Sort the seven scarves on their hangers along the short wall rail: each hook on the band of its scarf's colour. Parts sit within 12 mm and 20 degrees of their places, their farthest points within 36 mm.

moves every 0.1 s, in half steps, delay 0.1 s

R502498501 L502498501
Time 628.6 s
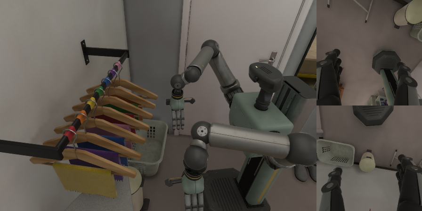C537 R527687464500600501512501401126t500425645i523574647m500574647r477574647e575610525 L530686351500600499488501599126t500576645i523426647m500426647r477426647e607616348

B496502495
B486507484
B472515469
B460522456
L513494500 B454525448
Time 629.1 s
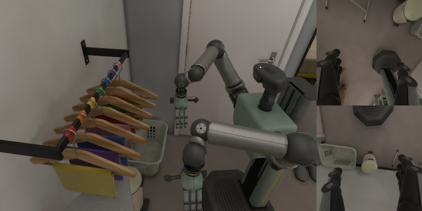C537 R538687470500600501503501400126t500425645i523574647m500574647r477574647e593609526 L533686357500600499497501600126t500576645i523426647m500426647r477426647e609616347

B451527444
R499502502 B454526448
B459523454
B471516466
B484509480
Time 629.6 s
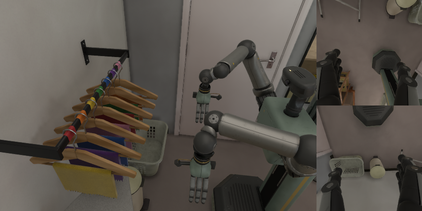C537 R568687478500600501485501401126t500425645i523574647m500574647r477574647e630610523 L541686367499600500515500599126t500576645i523426647m500426647r477426647e613616346

hold
hold
hold
hold
hold
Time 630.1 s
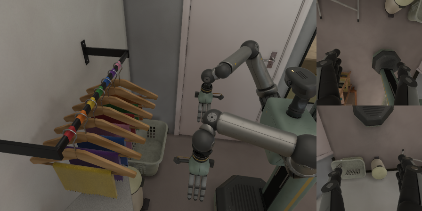C537 R568687479500600501484501401126t500425645i523574647m500574647r477574647e631610523 L540686369500600500516501599126t500576645i523426647m500426647r477426647e613616345

hold
hold
hold
hold
hold
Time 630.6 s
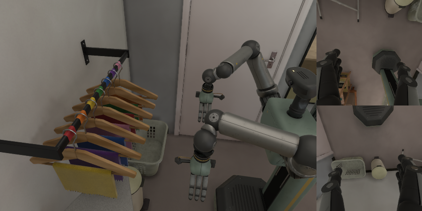C537 R568687478500600501484501401126t500425645i523574647m500574647r477574647e631610523 L541686369500600500516500599126t500576645i523426647m500426647r477426647e613616345

hold
R503494502 L503492502
R502486501e497488498 L502486501e496488502
R502480501e496480499 L502480501e494480501
R503474500e496474499 L503474502e494474501
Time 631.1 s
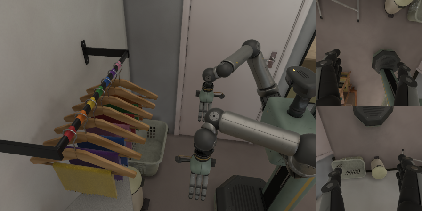C537 R568684478500600501484501401126t500425645i523574647m500574647r477574647e632607523 L541683368499600500516500599126t500576645i523426647m500426647r477426647e613613345

R503470502e496472499 L504468501e496470502
R503462502e496464499 L503460500e496464502
R503456502e497460498 L502456501e496458505
R502452501e499458494 L503452502e497458508
R502450501e501458493 L503448502e497458510
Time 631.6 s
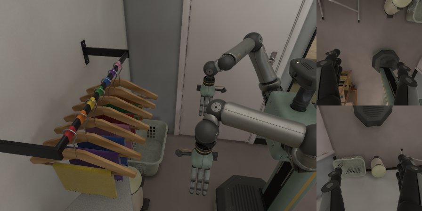C537 R568673478500600501484501401126t500425645i523574647m500574647r477574647e632597523 L541673368500600500516500599126t500576645i523426647m500426647r477426647e613603346

R504452501e499460494 L502452501e497458508
R503460502e497462498 L502458501e495462503
R502458501e497460498 L502456501e496460505
R502458501e497460498 L503458502e496460505
R503460502e496460499 L503460502e496460502
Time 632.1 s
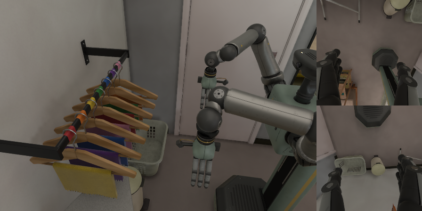C537 R568661478500600501484501401126t500425645i523574647m500574647r477574647e632585522 L541660369500600500516500599126t500576645i523426647m500426647r477426647e614591346

R503462502e496462499 L504460501e494462501
R503458502e497462498 L503456500e495460503
R503460500e497462498 L502458501e495460503
R503458500e497460498 L503458502e496460505
R503458502e497462498 L503458502e495460503
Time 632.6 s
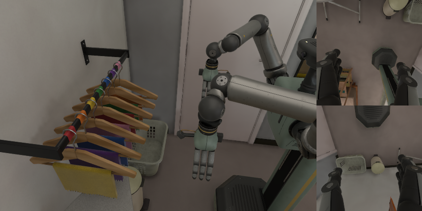C537 R568650478500600501484501401126t500425645i523574647m500574647r477574647e632574522 L541649368500600500516500599126t500576645i523426647m500426647r477426647e614580346

R503460502e496462499 L503458502e495462503
R503456502e497460498 L503456502e496460505
R503458502e498460496 L502458501e496460505
R503460502e497462498 L502458501e495462503
R502460501e496462499 L504458501e496462502
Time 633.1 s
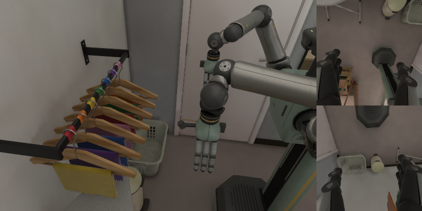C537 R568639478500600501484501401126t500425645i523574647m500574647r477574647e632563522 L541638369499600500516500599126t500576645i523426647m500426647r477426647e613569346

R502460501e496462499 L504460501e496462502
R504460501e497462498 L503460502e495462503
R504460501e497462498 L503460502e495462503
R503460502e497462498 L503460502e495462503
R503462502e496462499 L502460501e495462503
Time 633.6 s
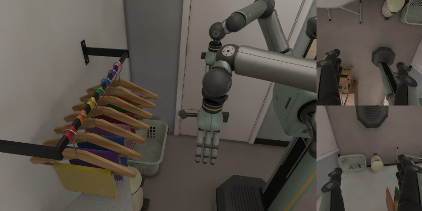C537 R568628478500600501484501401126t500425645i523574647m500574647r477574647e632552523 L541627368500600500516500599126t500576645i523426647m500426647r477426647e614558346

R503458502e497460498 L502456501e496460505
R502458501e495460496 L503458502e496460505
R502456501e495460496 L503456502e496458505
R503458502e497460498 L504456501e496460505
R503460502e497462498 L504458501e495462503
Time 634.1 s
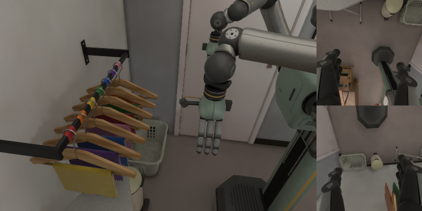C537 R568617478500600501484501401126t500425645i523574647m500574647r477574647e632541522 L541616368500600500516500599126t500576645i523426647m500426647r477426647e614547346

R504460501e497462498 L503460502e495462503
R504460501e497462498 L503458502e495462503
R503460502e497462498 L503458502e495462503
R503462502e496464499 L503462502e495462503
R503458502e496462499 L503460502e495460503
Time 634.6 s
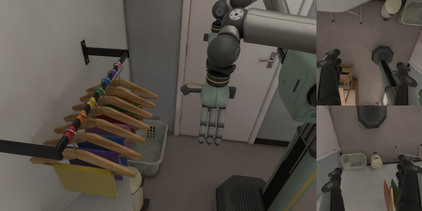C537 R568606478500600501484501401126t500425645i523574647m500574647r477574647e632530523 L541605368500600500516500599126t500576645i523426647m500426647r477426647e614536346

R503456502e497460498 L503454502e496458505
R503458502e497460498 L504458501e495460503
R504458501e495460496 L504458501e495460503
R504460501e495460496 L503458502e495460503
R503462502e496462499 L503458502e495462503
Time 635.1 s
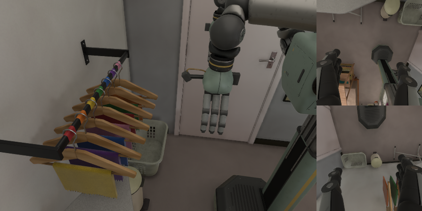C537 R568595478500600501484501401126t500425645i523574647m500574647r477574647e632518523 L541594368499600500516500599126t500576645i523426647m500426647r477426647e614525346

R503462502e496462499 L503462502e494462501
R503470502e492466501 L503470502e492466497
R503476502e493472499 L503476502e493474499
R503484502e496484499 L503482502e495484503
R502488501e497492498 L503488502e496492505
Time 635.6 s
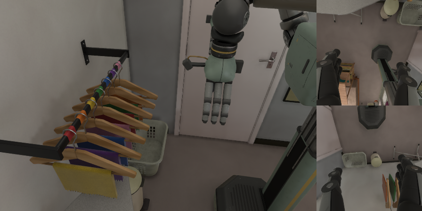C537 R568588478500600501484501401126t500425645i523574647m500574647r477574647e632510523 L541587368500600500516500599126t500576645i523426647m500426647r477426647e613516345

hold
hold
R507498521
R511498541
R515498568 L503496502
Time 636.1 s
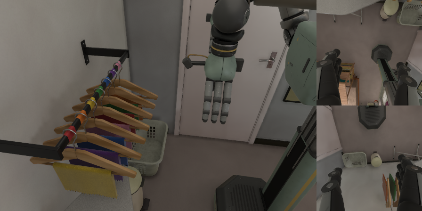C537 R569587482500600501484501401126t500425645i523574647m500574647r477574647e633510526 L541586368500600500516500599126t500576645i523426647m500426647r477426647e613516345

R517498588
R518498596 L505496504
R518498590e533502539
R515498571e526500525
R511498544e514502514
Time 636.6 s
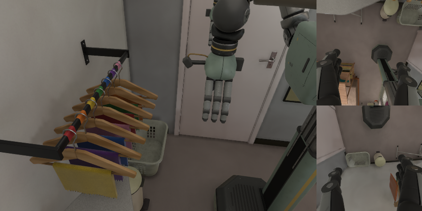C537 R573587505500600500484500401126t500425645i523574647m500574647r477574647e642511539 L541586369500600500516501599126t500576645i523426647m500426647r477426647e613516345

R505498522
hold
hold
hold
hold
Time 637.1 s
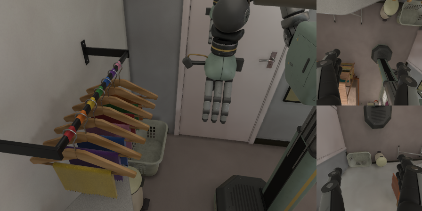C537 R573587508500600501484501401126t500425645i523574647m500574647r477574647e643511540 L541586368500600500516500599126t500576645i523426647m500426647r477426647e613516345

hold
R506498502
R506496502
hold
R504498501
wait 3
